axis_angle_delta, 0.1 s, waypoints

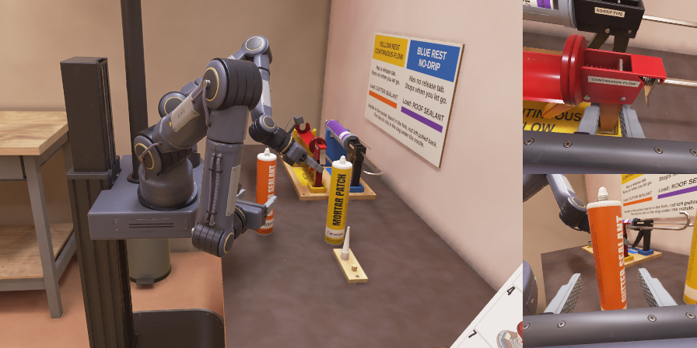R 293 -253 120, 50 87 0, 87 -50 0, 76. L 520 32 96, 83 -3 -56, 0 -100 5, 24. Base. Camera 182 -1223 559, 11 93 -36, 99 -11 4

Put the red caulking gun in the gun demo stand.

right position: 0.0 0.1 0.0; rotation: -0.96 0.28 0.09 0.6
left position: -0.1 0.0 0.0; rotation: -0.23 0.97 -0.06 0.6; gripper: 0.0
base: 0.0 0.0 0.0
